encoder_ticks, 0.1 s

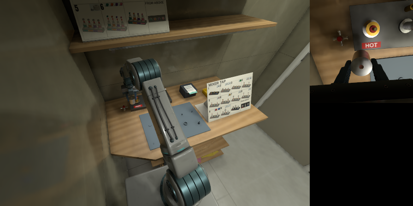R joints -10 49 -1 75 0 56 9, 674 102 146, 0 0 -100, 0 -100 0, 45. Torso joints 610. Base. Head -17 46. Camera 0 127 772, 67 -20 -72, -29 -96 0
1937,2601,2042,2904,2052,2686,2150,45,610,0,0,2048,1857,2571

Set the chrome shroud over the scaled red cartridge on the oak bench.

1904,2590,2043,3033,2054,2571,2182,35,610,0,0,2048,1857,2571
